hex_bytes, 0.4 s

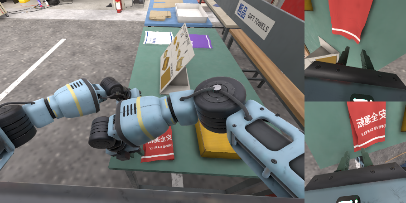R -61 542 208, 37 92 7, 93 -38 3, 35. L -60 540 455, 47 84 28, -87 50 -3, 35. Base. Camera 1396, 0 75 67, 100 0 0

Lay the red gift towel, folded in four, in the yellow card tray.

83595372193881A6A09E784B82A6AD7028DE60B9D5800800800
